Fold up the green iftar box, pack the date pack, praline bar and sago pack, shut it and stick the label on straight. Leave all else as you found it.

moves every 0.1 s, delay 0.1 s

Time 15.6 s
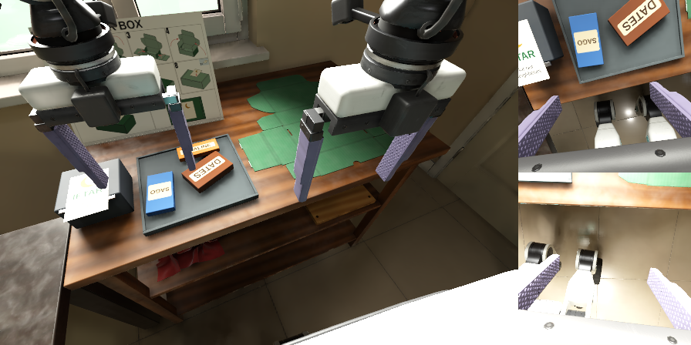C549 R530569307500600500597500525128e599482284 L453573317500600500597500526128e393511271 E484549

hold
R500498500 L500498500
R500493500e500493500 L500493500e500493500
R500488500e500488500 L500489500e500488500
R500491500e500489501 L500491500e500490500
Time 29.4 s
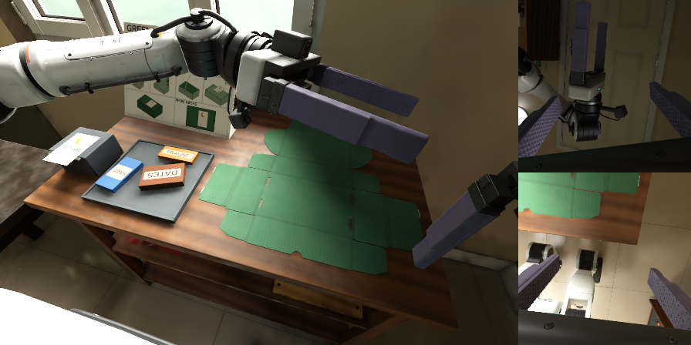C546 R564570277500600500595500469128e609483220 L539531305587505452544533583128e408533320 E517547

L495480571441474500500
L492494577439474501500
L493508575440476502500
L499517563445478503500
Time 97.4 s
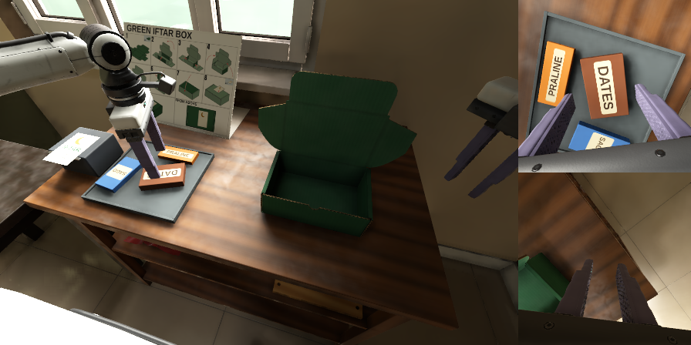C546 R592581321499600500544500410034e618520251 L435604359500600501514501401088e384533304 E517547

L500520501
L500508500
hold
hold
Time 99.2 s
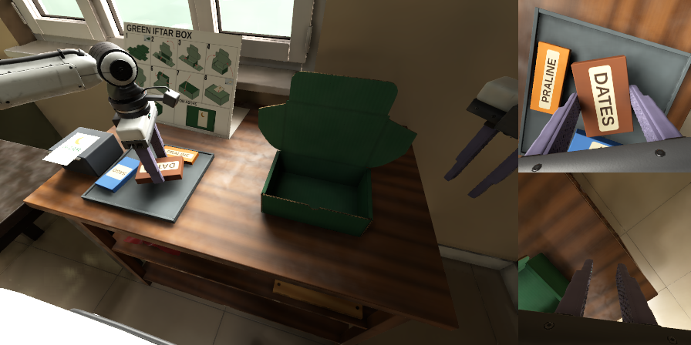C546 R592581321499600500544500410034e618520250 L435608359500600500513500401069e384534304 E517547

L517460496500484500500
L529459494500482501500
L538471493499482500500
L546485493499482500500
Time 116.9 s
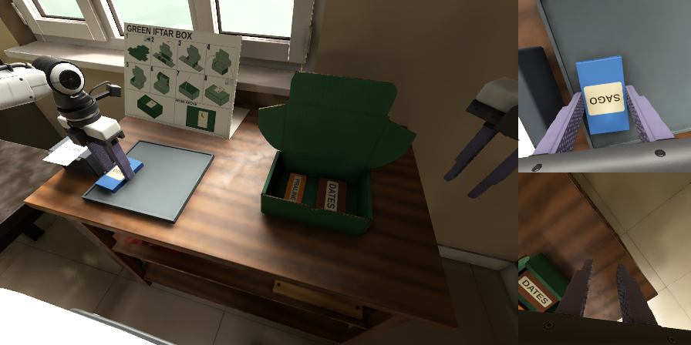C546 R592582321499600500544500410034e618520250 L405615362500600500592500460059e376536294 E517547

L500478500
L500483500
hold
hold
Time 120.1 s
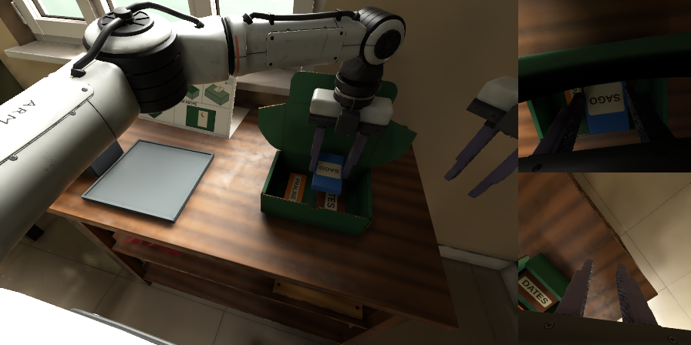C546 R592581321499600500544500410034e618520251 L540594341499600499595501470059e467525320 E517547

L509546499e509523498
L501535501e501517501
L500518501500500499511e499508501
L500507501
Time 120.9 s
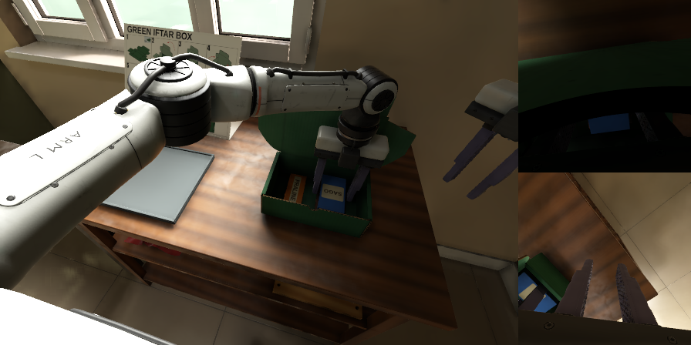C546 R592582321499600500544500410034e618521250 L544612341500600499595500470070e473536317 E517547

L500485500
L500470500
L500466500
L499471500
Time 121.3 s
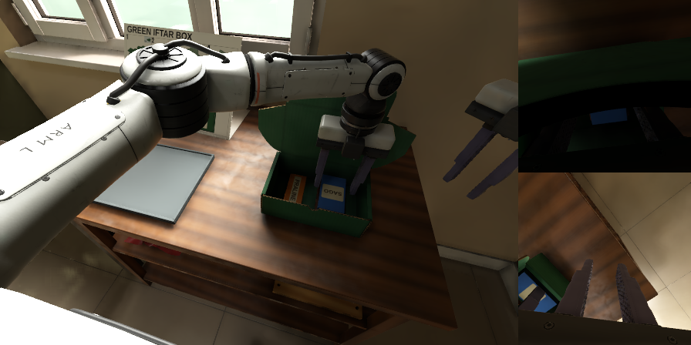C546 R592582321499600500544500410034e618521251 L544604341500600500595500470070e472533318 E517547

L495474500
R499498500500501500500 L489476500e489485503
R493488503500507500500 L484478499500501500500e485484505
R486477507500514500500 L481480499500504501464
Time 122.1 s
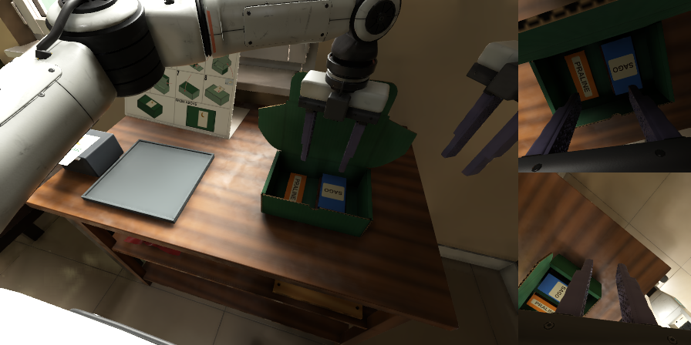C546 R585569325499600499519500402034e613515256 L532584341500600500588500453058e460521321 E517547

R485484522499516500500 L477485503500518500500
R487491527499517500500 L477485504500518501500
R489497530500517500500 L477485505499519501500
R491500532500517500500 L478485505499519500500e482491500
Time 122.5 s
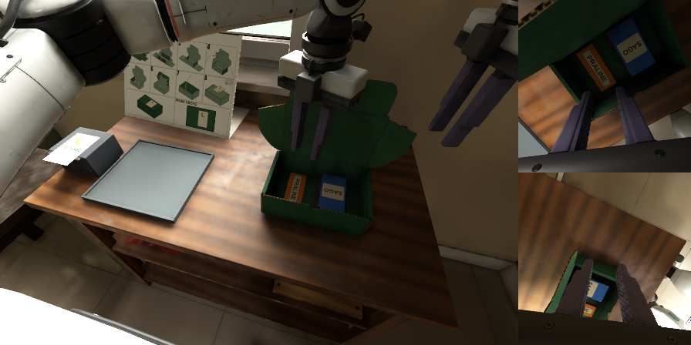C546 R579563335499600498494498400034e603511265 L521578342500600500572500431034e450519323 E517547

R491501533500516499500 L478486506499518500500e483493500
R492502531500515499500 L477486506499518501500e484496500
R495502519500510499500 L477486506500518500500e483496500
R499501507501503500500 L477485506500518500500
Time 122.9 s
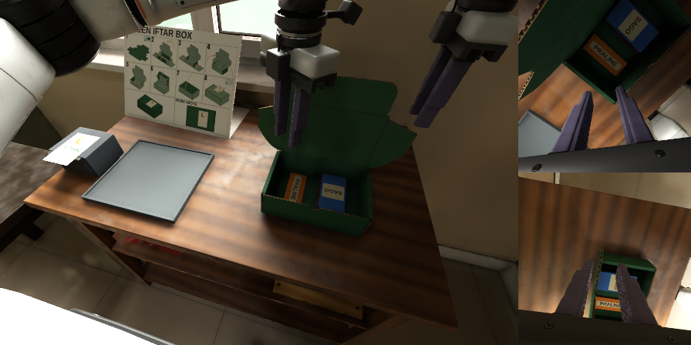C546 R575563348499600497471497404034e587511276 L512571345500600498550499413034e442516323 E517547

L478485508500518500500
R501500500 L480486511500518500500
L484489516499518500500
L489491521499519501500
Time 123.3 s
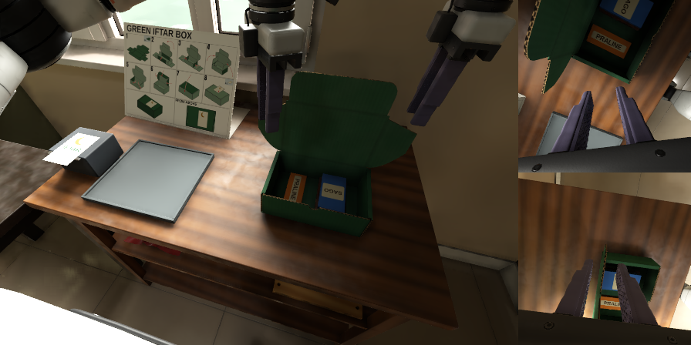C546 R575563349499600498470498405034e585512278 L503565349500600498525498403034e435515323 E517547

L496494525500519501500
L502497526500518500500
L505500527500518500500
L505501527501519500500
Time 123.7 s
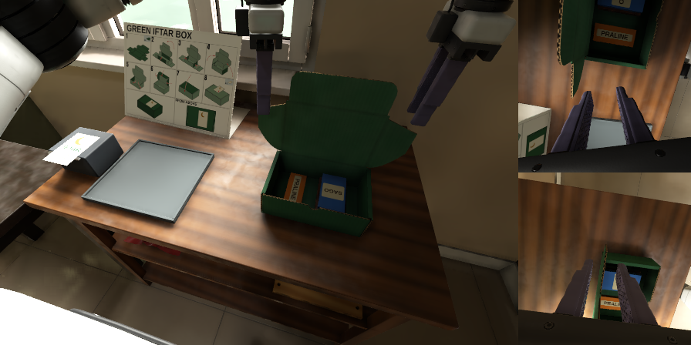C546 R575563349499600498470498405034e586512277 L502563360500600497497497400034e440515323 E517547

L506501528501519500500
L506500526501517500500
L504500516501510500500
L502500506501504500500
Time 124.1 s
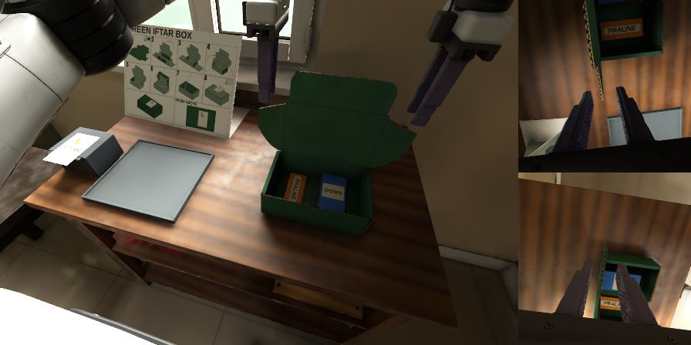C546 R575563349499600498470498405034e586512277 L504563371499600497471497404034e452515321 E517547

hold
hold
R501519499500500500488 L501519499501499500488e489507504
R502537498500500500480 L501537498501499500480e483515507
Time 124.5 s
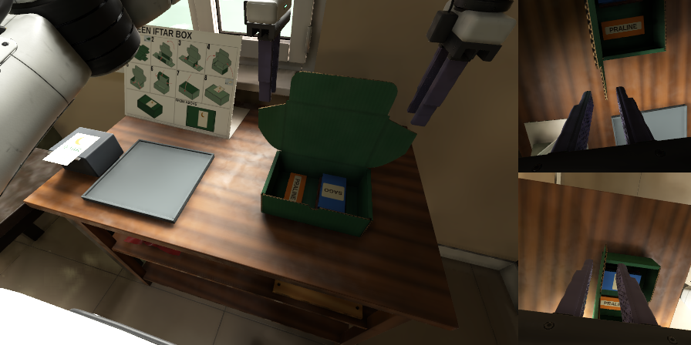C546 R575564349499600498470498405034e586512277 L504564371499600498470498405034e454515321 E517547

R501537499 L501537498
R500524500 L501524499
R500511499 L500511499
R500504499 L500504500
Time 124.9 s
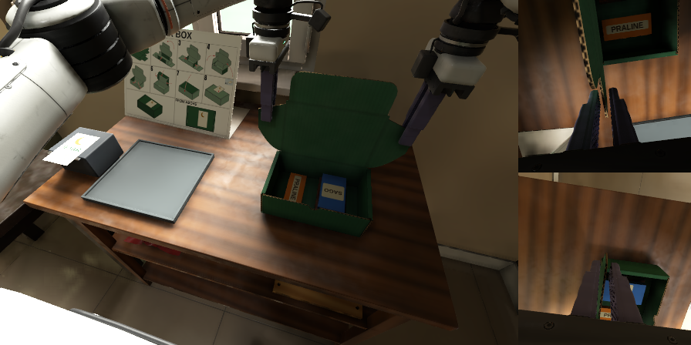C546 R576577348499600498470498405014e591518276 L505577371499600498470498405014e449521323 E517547

hold
R500499500500500500486 L500500500500500500486
R500499500
hold
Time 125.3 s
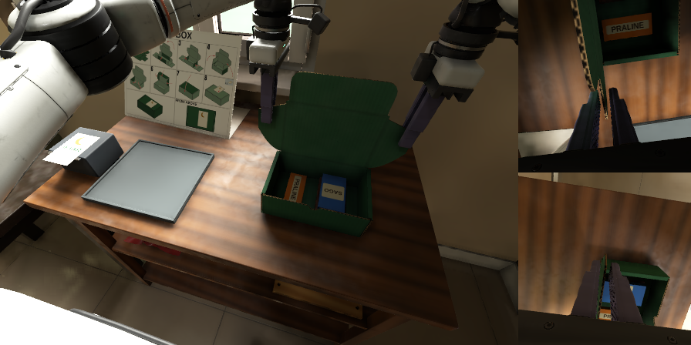C546 R576578348499600498470498405014e591518276 L505578371499600498470498405014e449522324 E517547

hold
hold
hold
R499500499500501500500 L499500499500499500500
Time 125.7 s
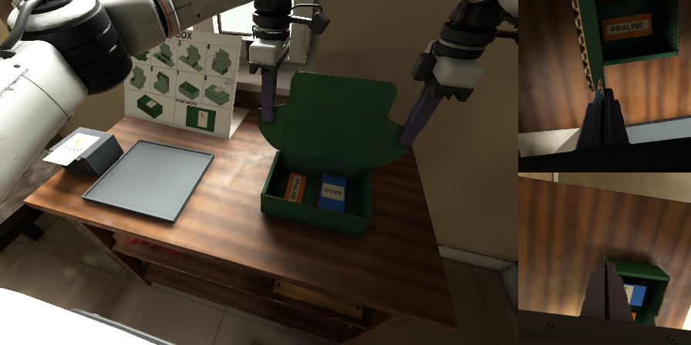C546 R576578348499600498470498405002e591518276 L505578371499600498470498405002e449522324 E517547

R498500496502508499500 L498500496501493499500
R497500492503515499500 L498500493503485499500
R496500490503518499500 L498500491503482499500
R496500491503518499500 L499500490503481498500
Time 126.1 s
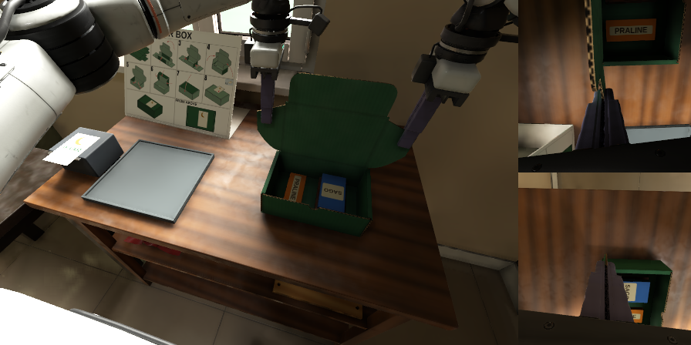C546 R575578346500600502456502410002e595517274 L504578369500600502484501401002e445522324 E517547

R495501491503518500500 L499500490503481498500
R495501491503519500500 L500500490503482498500e486496499
R495501491503519500500e508493491 L501501491502482498500e488495498
R494501491503519500500 L501501490502481497500
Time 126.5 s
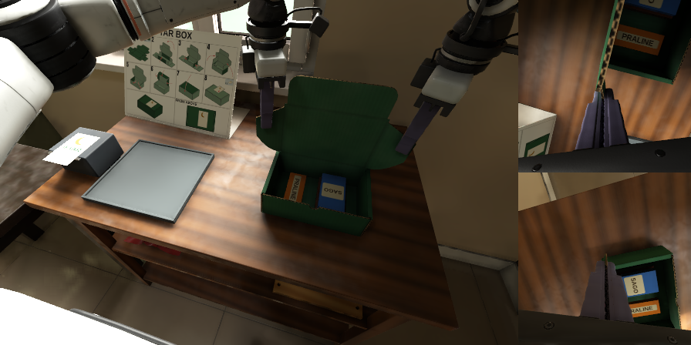C546 R573578342502600507433507426002e601516269 L503578364501600507512506401002e438521324 E517547

R493501492503519500500 L501501490503481497500
R494501493504518501500 L502501491503482497500
R494502493503518501500 L503501491502482497500
R493502494503519501500 L503502491502482496500
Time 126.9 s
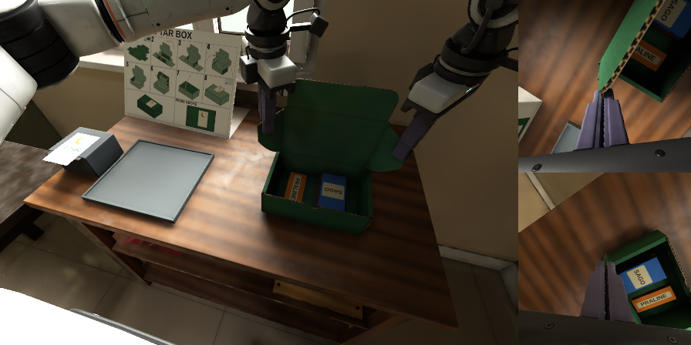C546 R570579339504599513416510447002e604513265 L504578360503599512539510408002e433520324 E517547

R492502494504519501500 L503502491503482496500
R492502494504518501500 L503502491503482496500
R492502495504518502500 L504502492502482496500
R492502496503518502500 L504503493502482495500
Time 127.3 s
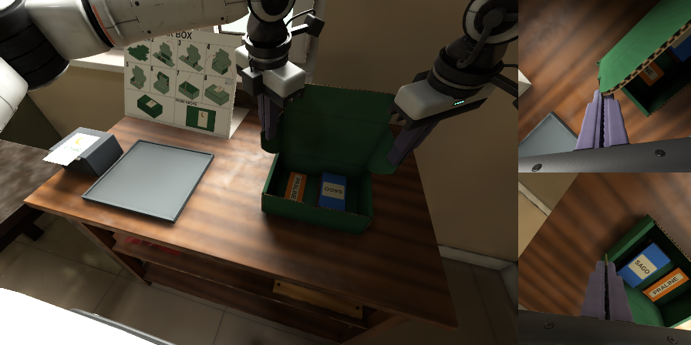C546 R566580336505598518404510473002e606512263 L505579357505598517563510423002e430521324 E517547

R492502496504518502500 L504503493502482495500e497497499
R492502496504518503500 L505502493502482495500
R492502497504518503500 L505502493502482495500
R492503498504518503500e497494500 L505503494502482495500
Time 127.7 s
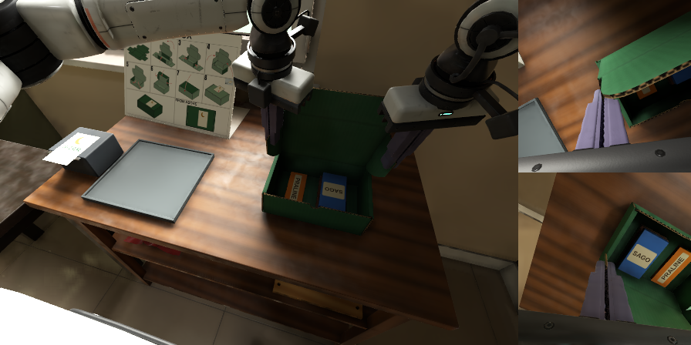C546 R563580335507597523400507500002e606511262 L507580354507597522582507444002e429520324 E517547

R492503499504518503500 L505503494502482494500
R492502499504518504500 L505502495502482494500
R492502499504518504500 L506503495502483494500
R493503499505517503500 L505504496503484494500
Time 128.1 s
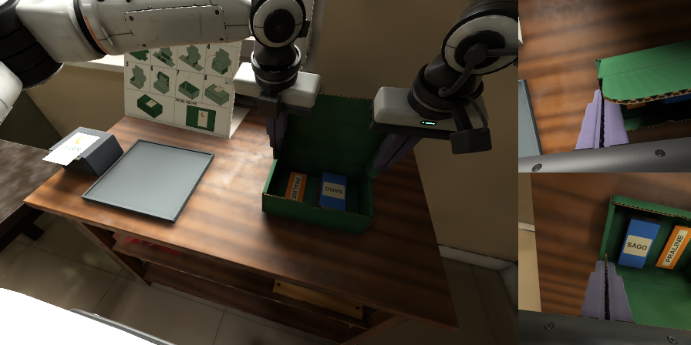C546 R559582334509596528404501527002e606509262 L509581351508596527595501468002e429520324 E517547

R495507496510511500500 L502507493509490494500
R497510492515504496500 L498510491515496494500
R498512489516500494500 L496512489517500495500
R499512490515499494500 L496513491516502496500e492503499
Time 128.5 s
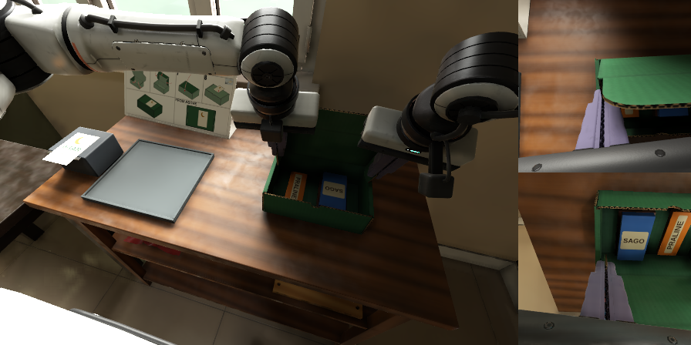C546 R557585332514588545408495538002e607509260 L510584348513589544598495479002e426521323 E517547

R500511493512498495500 L497512493513502498500
R500508496508498496500 L497509495510502499500
R500504498503499498500
hold
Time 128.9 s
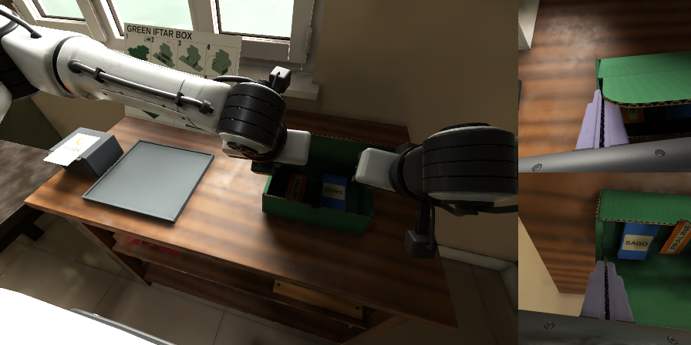C546 R557590329518579559406496534002e608511260 L508589345518579558597497475002e424523323 E517547

hold
hold
hold
R500503498503499497500 L499504499505501499500
R500506497506498496500 L498506498508502499512
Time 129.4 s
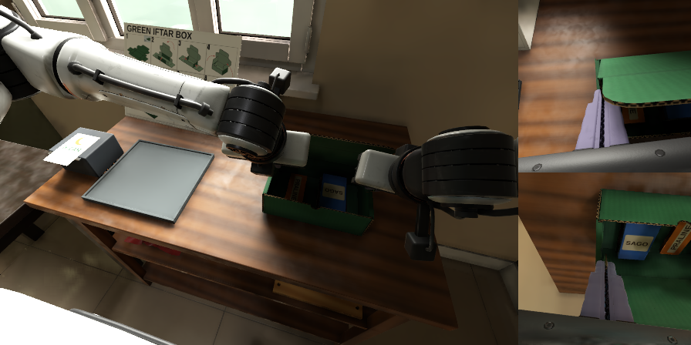C546 R557590329519578559406496534002e608511260 L508589345518579559597497475002e424524323 E517547

R500504497505499497500 L498504497506502500500
R500501499 L498497495
L496484485
L493472477499499499500
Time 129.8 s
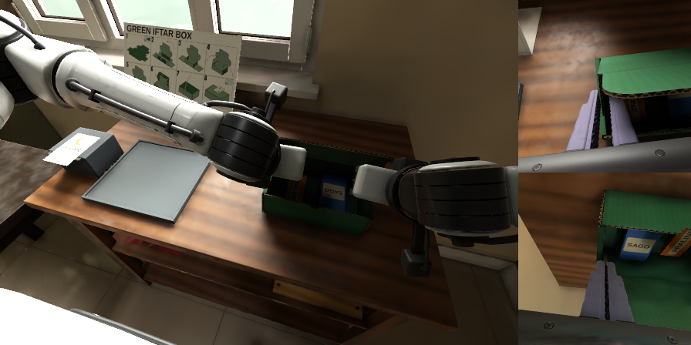C546 R557592328520574564405498532002e608513261 L507589343520575564596498472014e424525323 E517547

L490477483494499495500
L489489494488499490500e460500489
L488496500484500488500e453505484
L489497500484500488500
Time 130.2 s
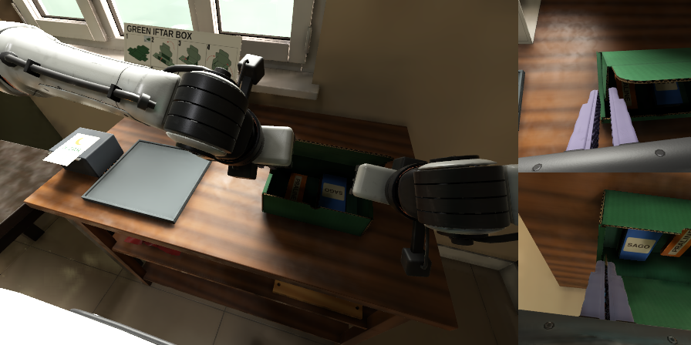C546 R557591328520575564405498533002e608513261 L503581337527579554596485474014e415522321 E517547

L489497500485499488500
L489497500485499488500
L489496500484500487500
L489495500484500487500
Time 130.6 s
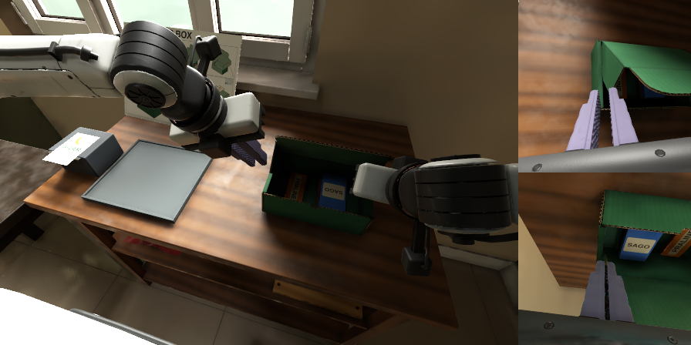C546 R557591328520574564405498532002e608513261 L498579337541584535591463481014e397526313 E517547

L489495501485499488500
L490495500485499488500
L491493501485500488500
L492492502485500488500
